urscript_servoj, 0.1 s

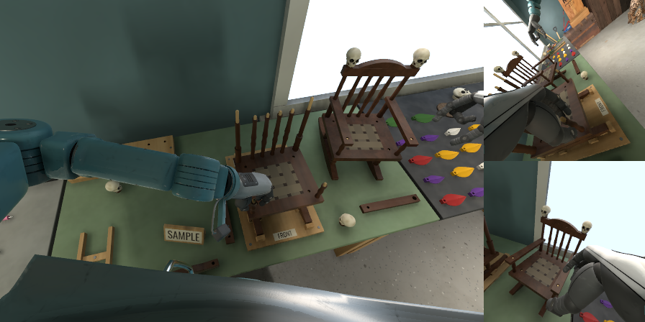R joints 41 55 -19 65 89 -71 -16, 525 -444 1048, -8 42 -90, 98 18 -1, 39, tips 15 9 124, 15 84 125, 6 44 75. L joints 62 33 -96 124 29 -59 47, 321 5 948, 0 -1 -100, -57 82 -1, 25, tips 15 -27 124, 23 -67 125, 7 -66 125. Torso joints 417. Base. Camera 106 8 1460, 55 6 -84, 12 -99 0
servoj([0.7230, 0.9646, -0.3286, 1.1333, 1.5570, -1.2466, -0.2709]) # right
rq_move(150) # right
set_thumb([0.015, 0.009, 0.124]) # right
set_index([0.015, 0.084, 0.125]) # right
set_middle([0.006, 0.044, 0.075]) # right
servoj([1.0802, 0.5688, -1.6726, 2.1675, 0.5046, -1.0260, 0.8227]) # left
rq_move(189) # left
set_thumb([0.015, -0.027, 0.124]) # left
set_index([0.023, -0.067, 0.125]) # left
set_middle([0.007, -0.066, 0.125]) # left
set_torso([0.417])
set_base([0.000, 0.000, 0.0000])

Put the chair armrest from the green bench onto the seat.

set_index([0.015, 0.083, 0.125]) # right
servoj([1.1013, 0.5714, -1.6581, 2.1934, 0.5334, -1.0505, 0.8238]) # left
rq_move(188) # left
set_middle([0.007, -0.067, 0.125]) # left
set_base([0.000, 0.000, 0.0001])
